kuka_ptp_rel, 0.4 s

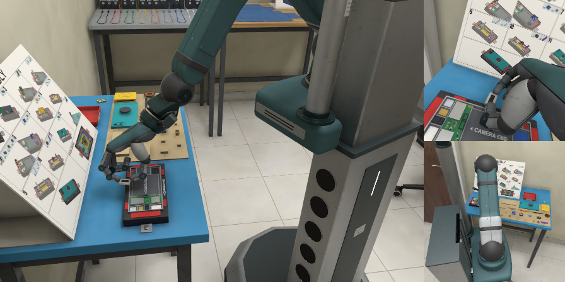R joints -85 37 112 -12 37, 75 597 42, -34 22 -91, 54 84 0, 10, tips 18 29 107, 18 63 108, 7 44 69. Torso joints 600. Base. Camera -546 790 542, 70 -48 -53, -55 -84 3

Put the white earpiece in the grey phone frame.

PTP_REL {A1 -6.61, A2 -2.62, A3 5.74, A4 -3.27, A5 -0.30}
GRIP(6.8)
